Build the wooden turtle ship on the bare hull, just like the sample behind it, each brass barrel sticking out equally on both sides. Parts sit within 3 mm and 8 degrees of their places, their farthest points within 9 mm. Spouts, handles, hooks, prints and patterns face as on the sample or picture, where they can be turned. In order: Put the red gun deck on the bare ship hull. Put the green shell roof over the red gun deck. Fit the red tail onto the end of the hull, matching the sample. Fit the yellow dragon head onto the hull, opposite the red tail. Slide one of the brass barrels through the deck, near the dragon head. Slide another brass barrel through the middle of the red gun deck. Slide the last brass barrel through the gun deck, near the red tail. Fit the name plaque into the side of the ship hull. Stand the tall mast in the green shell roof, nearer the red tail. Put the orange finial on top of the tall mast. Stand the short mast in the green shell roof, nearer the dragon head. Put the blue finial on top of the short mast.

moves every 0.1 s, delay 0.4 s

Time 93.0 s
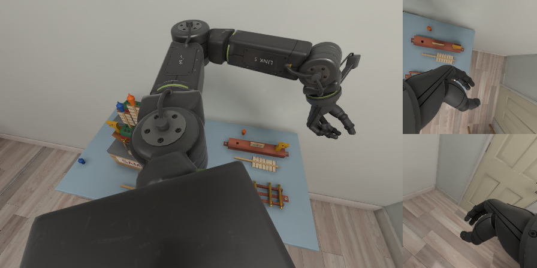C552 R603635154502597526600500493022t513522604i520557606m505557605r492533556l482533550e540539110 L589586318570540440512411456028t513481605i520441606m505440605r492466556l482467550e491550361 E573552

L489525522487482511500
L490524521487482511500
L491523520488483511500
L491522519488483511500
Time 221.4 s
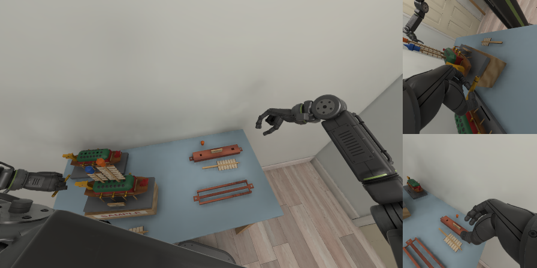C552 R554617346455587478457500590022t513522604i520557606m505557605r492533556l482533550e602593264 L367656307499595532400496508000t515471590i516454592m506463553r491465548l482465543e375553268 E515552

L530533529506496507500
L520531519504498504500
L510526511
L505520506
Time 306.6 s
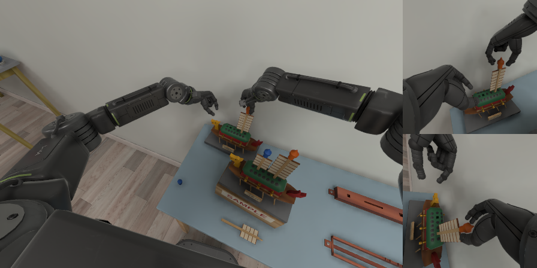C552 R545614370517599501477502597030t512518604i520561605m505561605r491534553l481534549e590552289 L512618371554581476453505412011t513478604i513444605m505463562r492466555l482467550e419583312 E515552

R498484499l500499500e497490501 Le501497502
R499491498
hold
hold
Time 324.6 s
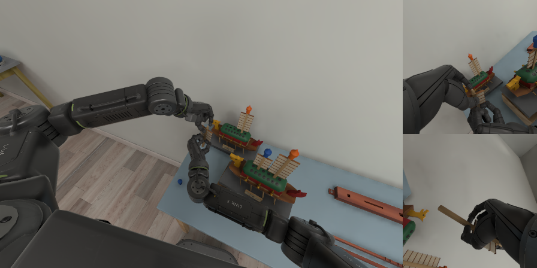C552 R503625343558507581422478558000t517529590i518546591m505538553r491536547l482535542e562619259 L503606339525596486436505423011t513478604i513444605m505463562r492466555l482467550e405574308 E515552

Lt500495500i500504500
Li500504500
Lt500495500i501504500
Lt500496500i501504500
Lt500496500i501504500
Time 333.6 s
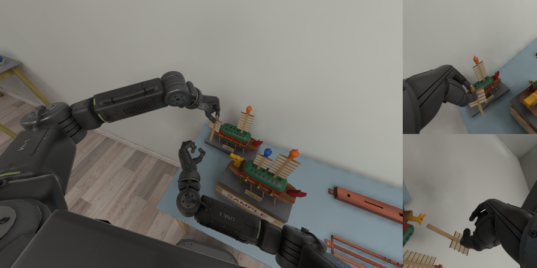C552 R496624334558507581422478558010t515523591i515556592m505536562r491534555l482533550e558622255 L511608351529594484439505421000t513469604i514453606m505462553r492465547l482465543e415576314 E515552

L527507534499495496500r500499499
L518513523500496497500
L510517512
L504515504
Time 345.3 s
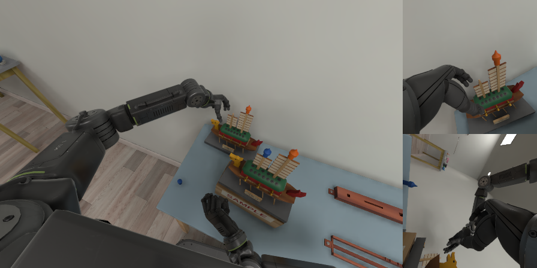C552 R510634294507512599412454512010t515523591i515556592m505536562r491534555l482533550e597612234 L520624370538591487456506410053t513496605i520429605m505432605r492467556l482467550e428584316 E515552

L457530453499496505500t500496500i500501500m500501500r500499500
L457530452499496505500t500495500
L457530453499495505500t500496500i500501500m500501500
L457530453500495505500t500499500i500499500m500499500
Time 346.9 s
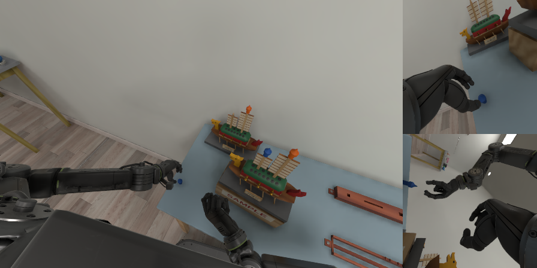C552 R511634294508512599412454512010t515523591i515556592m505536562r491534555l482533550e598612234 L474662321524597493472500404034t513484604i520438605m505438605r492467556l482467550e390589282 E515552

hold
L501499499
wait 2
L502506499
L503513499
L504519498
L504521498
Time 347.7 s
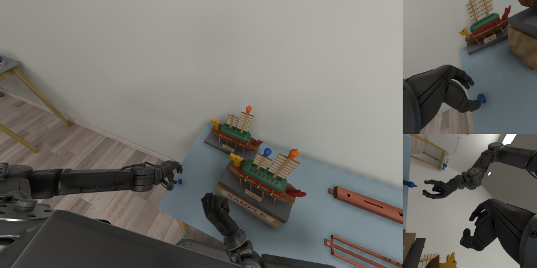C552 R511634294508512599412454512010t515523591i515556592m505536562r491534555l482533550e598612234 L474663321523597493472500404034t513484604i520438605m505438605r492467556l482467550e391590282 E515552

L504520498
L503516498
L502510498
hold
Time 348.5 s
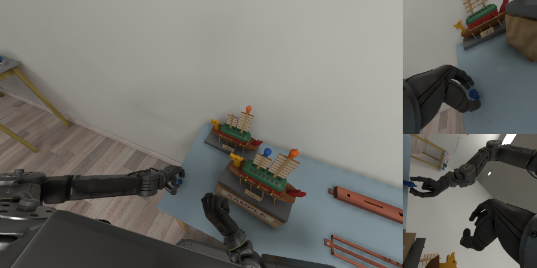C552 R511634294508512599412454512010t515523591i515556592m505536562r491534555l482533550e598612234 L476672320523597493472500404034t513484604i520438605m505438605r492467556l482467550e394596281 E515552

Lt500495500i500505500
Lt500496500i500505500m500505500
Lt500496500i500505500m500505500
Lt500496500i500505500m500505500
Lt500496500i500505500m500505500
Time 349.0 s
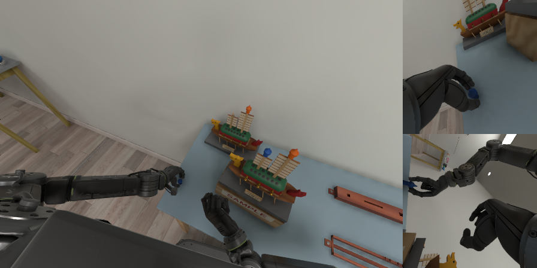C552 R511634294508512599412454512010t515523591i515556592m505536562r491534555l482533550e598612234 L476673320523597493472500404027t513481604i520441605m505441605r492467556l482467550e394596281 E515552

Lt500496500i500505500m500505500
L500498499t500501500i500506500m501500500
L500494499t500495499i500502499m500502499
L500489499t501488497i499503498m500504498r500500498l500499498
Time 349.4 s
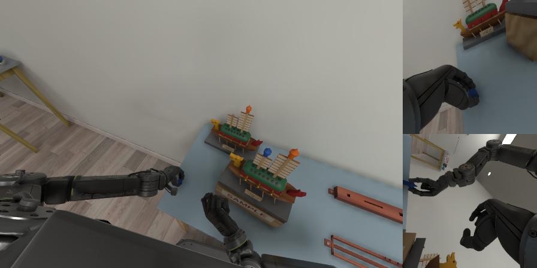C552 R511634294508512599412454512010t515523591i515556592m505536562r491534555l482533550e598612234 L476673320523597493472500404017t513476605i520447605m505446605r492467556l482467550e394596281 E515552

L501485499l501500498
L501484499r500500497l501500498
L500484499i499506499m500506498l501500498
L500487499r500500498l500500498
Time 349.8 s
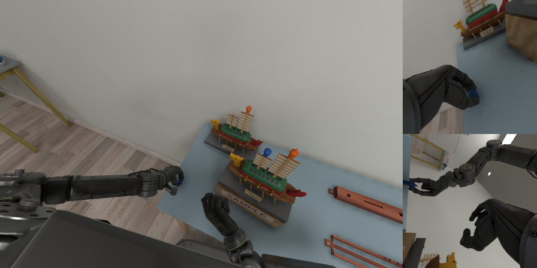C552 R511634294508512599412454512010t515523591i515556592m505536562r491534555l482533550e598612234 L476672320523597493472500404015t513477605i520450606m505448605r492467556l482467550e394596281 E515552

L500491499t501489497i499506498r500500498l500500498
hold
Lr500500498l500500498
Lr500500498
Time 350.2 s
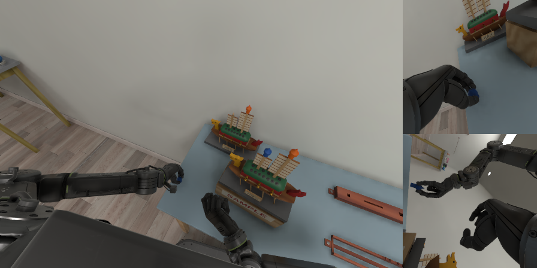C552 R511634294508512599412454512010t515523591i515556592m505536562r491534555l482533550e598612234 L476667320523597493472500404014t513475605i520449606m505448605r492467553l483467547e393594281 E515552

Lr500500498l500499498
L501499499r500499498
L503497503500501498500
L506495509501501495500
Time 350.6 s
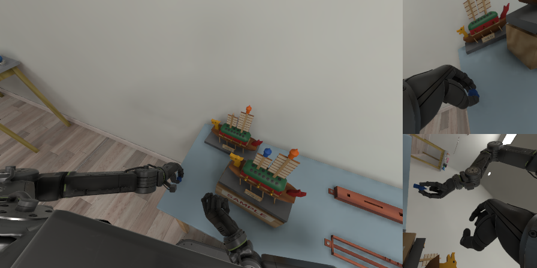C552 R511634294508512599412454512010t515523591i515556592m505536562r491534555l482533550e598612234 L476666320523597493472500404014t513475605i520449605m505448605r492467550l482467544e392593281 E515552

L510491519502502491500e502497507
L514487527503502486500r499499499l500499500e503497508
L519483535504503482500e505498510
L522480541505505479500
L523478546505506478500t501487496m499506497r500499499
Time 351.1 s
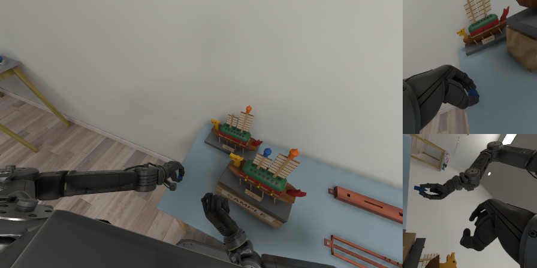C552 R511634294508512599412454512010t515523591i515556592m505536562r491534555l482533550e598612234 L477665322526596493472501404014t513475605i520449605m505448605r492466548l482466543e392593282 E515552

L523477549505508478500t501486495i499507498m499507497
L523474551505509480500
L525471551505510483500m500507497r500499500
L527465549504509490500t501486496
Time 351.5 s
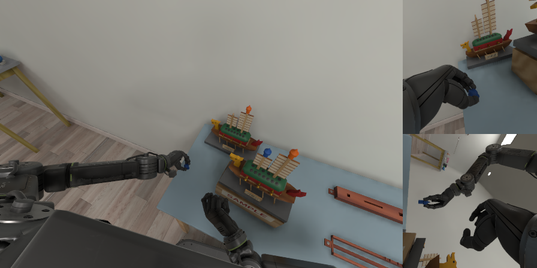C552 R511634294508512599412454512010t515523591i515556592m505536562r491534555l482533550e598612234 L484660334545589496469511406014t513475605i520449605m505448605r491465547l482465543e394592285 E515552

L531460545502507497500
L535455539500503506500
L538453533498499512500
L541452528498494517500e544434549
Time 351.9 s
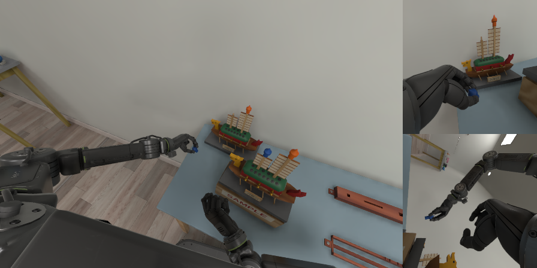C552 R511634294508512599412454513010t515523591i515556592m505536562r491534555l482533550e598612234 L492651350563578494463523410013t513475604i520449605m505448605r492464547l482465543e399591293 E515552

L543452525497491520500e551431543
L545452523497489521500
L546453521497487521500
L548455519497486520500
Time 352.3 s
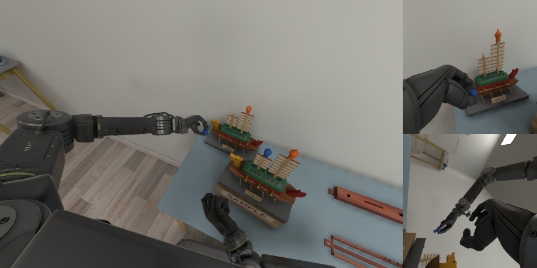C552 R511634294508512599412454513010t515523591i515556592m505536562r491534555l482533550e598613234 L504637363558581491458521411013t513475604i520450605m505448605r492464547l482465543e409577310 E515552

L548459517498486519500
L545467514498489517500
L538477510499492514500
L526494505500495510500
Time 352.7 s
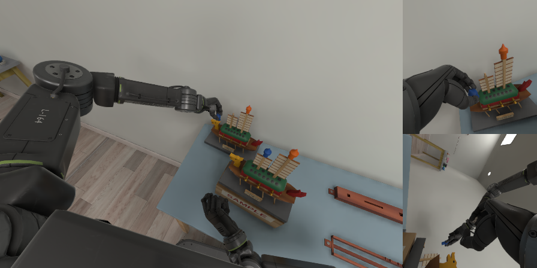C552 R511634294508512599412454513010t515523591i515556592m505536562r491534555l482533550e598612234 L518623371540592494467508406013t513475604i520450605m505448605r492464547l482465543e427556323 E515552

L513509502e526504499
L504518500e514510500
L500518499e508509500
L499513499
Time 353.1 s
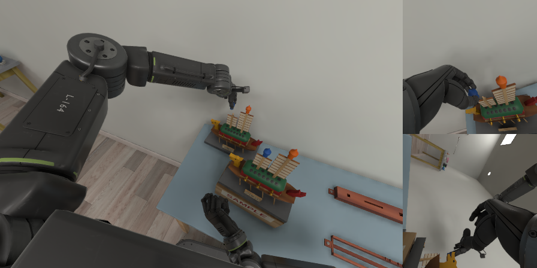C552 R510634294508512599412454513010t515523591i515556592m505536562r491534555l482533550e597613234 L531613377522597496478501402013t513475604i520450605m505448605r492464547l482465543e448546326 E515552

hold
hold
hold
hold
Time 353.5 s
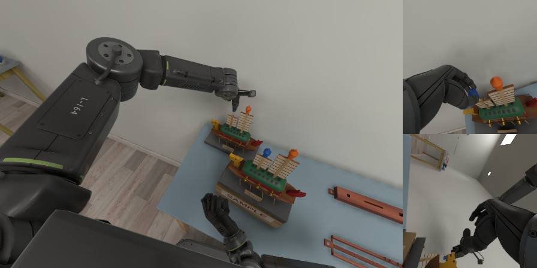C552 R510634294508512599412454512010t515523591i515556592m505536562r491534555l482533550e597612234 L533618377519598496479500402013t513475604i520450605m505448605r492464547l482465543e455547326 E515552

hold
hold
hold
L498499499
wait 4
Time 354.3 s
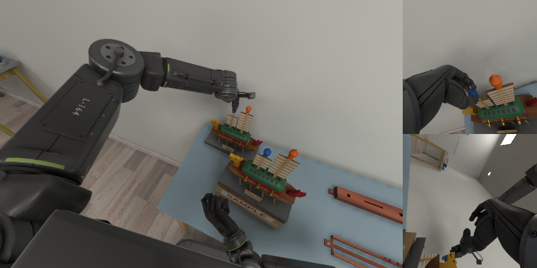C552 R510634294508512599412454512010t515523591i515556592m505536562r491534555l482533550e597612234 L533619377519598497479501402013t513475604i520450605m505448605r492464547l482465543e456548326 E515552

L499500498
L499500498500500499500
hold
L499500499
L499500499500500499500
hold
L499500498500500499500
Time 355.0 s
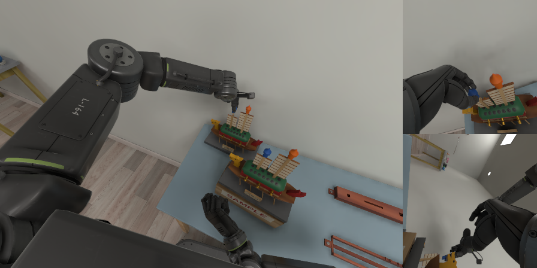C552 R510634294508512599412454512010t515523591i515556592m505536562r491534555l482533550e597612234 L533620377519598497479501402013t513475604i520450605m505448605r492464547l482465543e455548326 E515552

L498500498
L498501498501500499500
L499502499
L499504499
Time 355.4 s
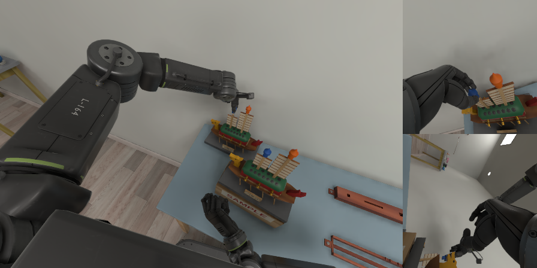C552 R510634294508512599412454512010t515523591i515556592m505536562r491534555l482533550e597612234 L533620377520598496479501402013t513475604i520450605m505448605r492464547l482465543e455548326 E515552

L499504499
L499505499
L499505499
hold
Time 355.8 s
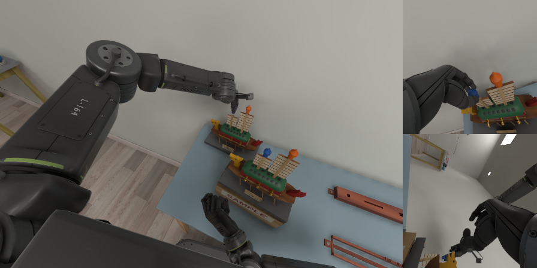C552 R510634294508512599412454512010t515523591i515556592m505536562r491534555l482533550e597612234 L533620377521598497479502402013t513475604i520450605m505448605r492464547l482465543e454549326 E515552

hold
hold
hold
Lt501478491i498512495m500511495
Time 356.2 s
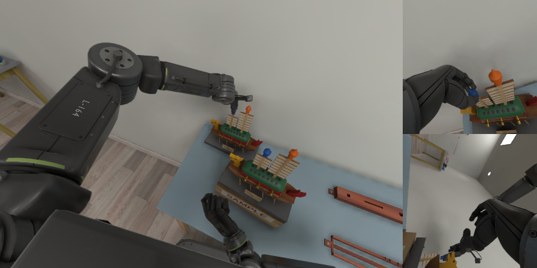C552 R510634294508512599412454512010t515523591i515556592m505536562r491534555l482533550e597612234 L533622377521598497479502402013t513475604i520450605m505448605r492464547l482465543e454550326 E515552

Lt503467484i497517492m499516492
L500501499i496518492
L500503499m500517491
L499504499m503518490
L499505499t502475489i503515494m503514493
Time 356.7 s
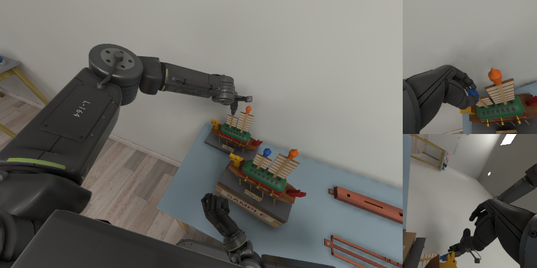C552 R510634294508512599412454512010t515523591i515556592m505536562r491534555l482533550e597612234 L533622377521598497479502402013t513475604i520450605m505448605r492464547l482465543e454550326 E515552

L499505499t500477491i504514495m504511495
L499505499t498477491
Lm502511495
Lt498474489
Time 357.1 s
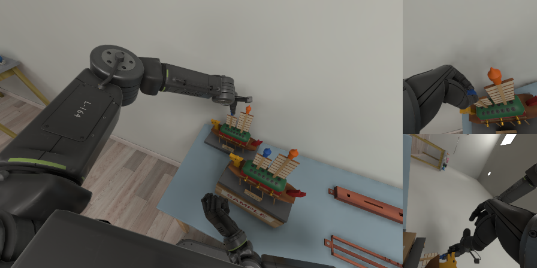C552 R510634294508512599412454512010t515523591i515556592m505536562r491534555l482533550e597612234 L533623377521598497479502402011t514473604i514449605m501450604r492464547l482465543e455551326 E515552

Lt499471487i496514494m499513494
Lt500468484i496515493m499515492
Lt501467483i496516492m499516492
Li496516493
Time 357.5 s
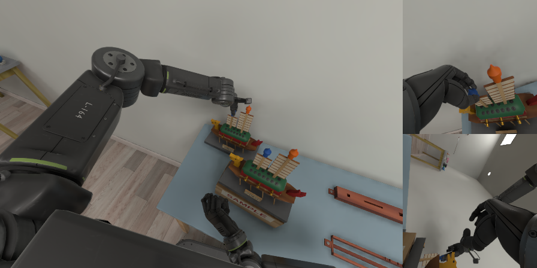C552 R510634294508512599412454512010t515523591i515556592m505536562r491534555l482533550e597613234 L533624377522598497479502402012t514474604i521451605m506449605r492464547l482465543e455552326 E515552

L500503499
hold
L500504499
hold
hold
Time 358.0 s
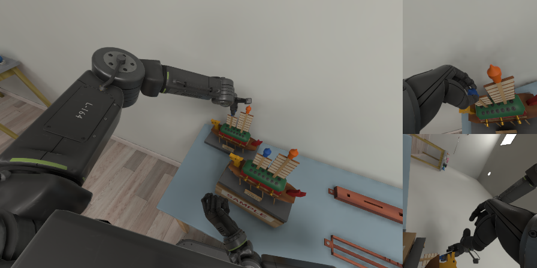C552 R510634294508512599412454512010t515523591i515556592m505536562r491534555l482533550e597613234 L533625377522598497479502402011t514474604i520451605m505449605r492464547l482465543e455552326 E515552

L500502498t500471486i499516493m500515493
L501500498t499477490i499512495m500512495
L501499498t498481493i499510496m500509496
L501498499t498484494i498508497m500508497
Lt498486496i499507498m500507498
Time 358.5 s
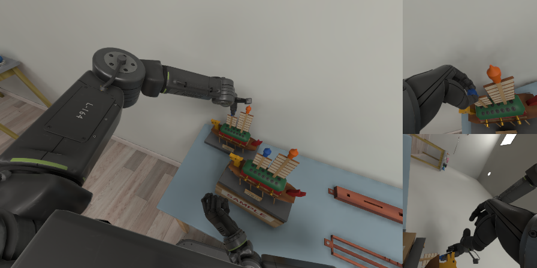C552 R511634294508512599412454512010t515523591i515556592m505536562r491534555l482533550e598613234 L533625377522598497479502402011t513473604i518450605m505449605r492464547l482465543e455552326 E515552

Lt499488496i498506498
Lt500489497i498505498m500507497
Lt501489497m500507497
Lt501492498i499503499m500506498
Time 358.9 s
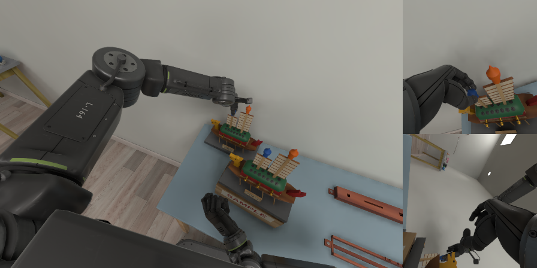C552 R510634294508512599412454512010t515523591i515556592m505536562r491534555l482533550e597612234 L533624377521598497479502402012t511474604i520451605m505447605r492464547l482465543e455552326 E515552

Lt502493498i499502499m500505498
L500499498r500500501
L501500498501500501500t502493499l500500501
L501500498501500502500r500501501
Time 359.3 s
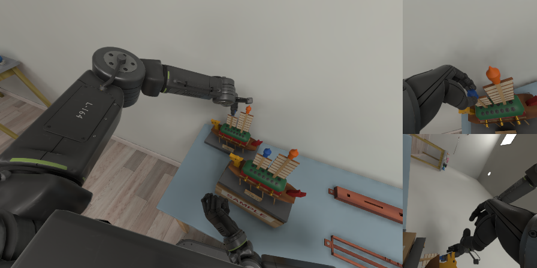C552 R510634294508512599412454512010t515523591i515556592m505536562r491534555l482533550e597612234 L533624377521598497479502402013t510475604i520451605m505447606r492464547l482465543e455552326 E515552

hold
hold
hold
Lt501494499m500504499
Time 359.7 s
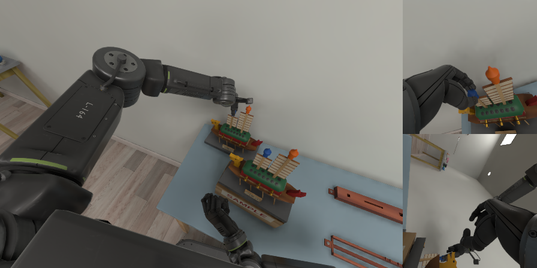C552 R510634294508512599412454512010t515523591i515556592m505536562r491534555l482533550e597612234 L533624377521598497479502402014t511475604i519450605m505447605r492464548l482465544e455552326 E515552

Lt500498500i500501500m500501500
Lt500501500i500499500m500499500
Lt500501500i500498500m500499500
Lt500502500i500498500m500498500
Lt500502500i500497500m500497500
Lt500505500i500494500m500494500r500500501l500500501
Lt501509499i500488500m500490499r500501504l501502502
Lt502513499i500484500m500486499l500501502
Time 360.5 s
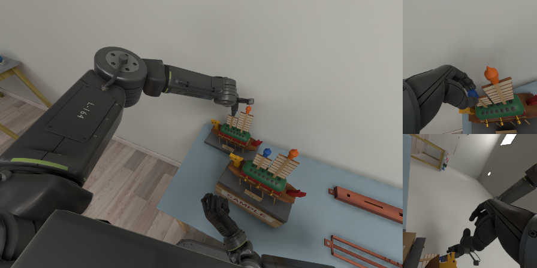C552 R510634294508512599412454512010t515523591i515556592m505536562r491534555l482533550e597612234 L533624377520598498479502402017t511477605i519448605m505446606r492465548l482465544e456552326 E515552

Lt502515500i500483500m500484500r500500503l501502503
Lt501511500r500500503
Lr500500502l501501502
Lr500500502
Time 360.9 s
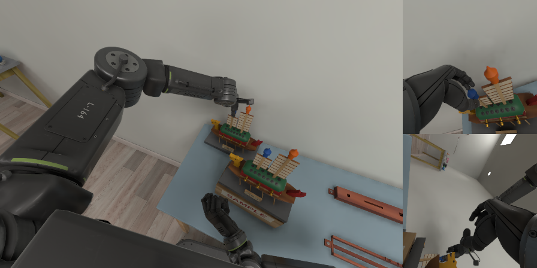C552 R510634294508512599412454512010t515523591i515556592m505536562r491534555l482533550e597612234 L533624377520598498479502402033t511484605i520439605m505438605r492465551l482466545e456552326 E515552

Ll500500501
Lr500500501l500500501
Lr500501501
Ll500500501
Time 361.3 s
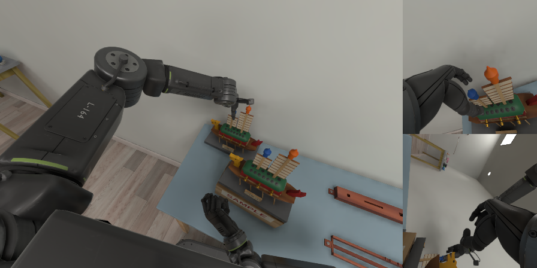C552 R510634294508512599412454512010t515523591i515556592m505536562r491534555l482533550e597612234 L533624377520598498479502402060t513497604i520425605m505424605r492466554l483468548e456552326 E515552

hold
L499498498
L499492498
L498485499
L496474499e495483500
L493466497e489477499
L483464491e479473499
L472468483
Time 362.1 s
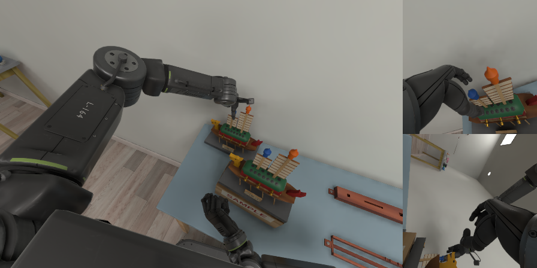C552 R510634294508512599412454512010t515523591i515556592m505536562r491534555l482533550e597612234 L533623376520598498479502402060t513497604i520425605m505424605r492467556l482468550e456551326 E515552

L460476475
L452483470
L451487469
L455490470e454489489
